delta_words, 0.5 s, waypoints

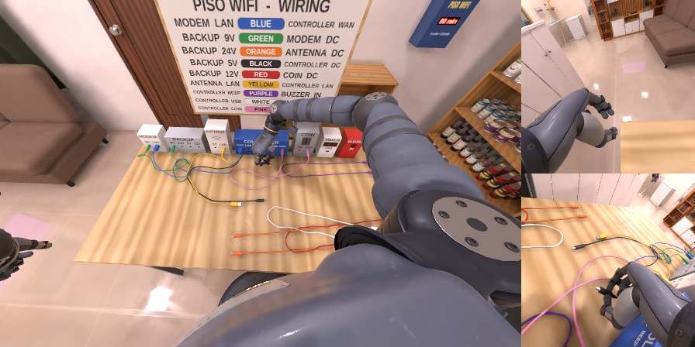R 23 579 469, 17 98 -10, -84 9 -53, 1, tips 17 35 106, 19 57 108, 6 45 62, -10 42 56, -22 42 51. L -549 450 98, -12 93 33, 94 0 33, 22, tips 14 -28 124, 23 -65 125, 7 -66 125, -10 -40 66, -22 -39 59. Base. Head -26 54. Camera 625, 0 81 58, 100 0 0

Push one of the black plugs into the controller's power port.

R left 9 up 28 near 6 tipnear 2 ccw 25 close 1t501505497i501494497m500500500r500500500l501499501 L right 0t500500500i500500500m500500500r500500500l500500499
